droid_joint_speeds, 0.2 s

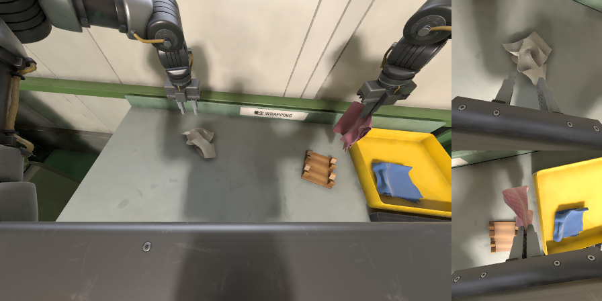R joints 127 47 -136 94 -80 15 -47, 510 -495 220, -3 -20 -98, -9 -98 20, 3. L joints 115 14 -120 93 -65 23 -16, 556 139 192, 0 0 -100, -6 -100 0, 37. Torso joints 720. Base. Head 0 58. Camera 119 0 602, 53 0 -85, 0 -100 0

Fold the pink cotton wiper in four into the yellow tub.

[0.04, -0.02, -0.35, -0.36, 0.01, -0.11, -0.39, 0.97, 0.01, 0.00, 0.00, 0.00, -0.01, 0.01, 0.00, 0.66, -0.005, 0.000, 0.000, 0.00, 0.00, 0.00]
